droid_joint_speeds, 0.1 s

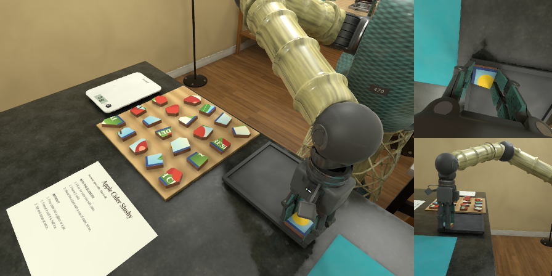R joints 116 18 63 78 -62 -79 -114, 856 -6 40, 0 1 -100, -27 -96 -1, 46. Torso joints 593. Camera 1184 5 505, -58 -46 -68, -62 78 0

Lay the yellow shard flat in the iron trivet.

[0.02, 0.00, -0.01, 0.02, -0.01, 0.00, 0.01, 0.45, 0.000]
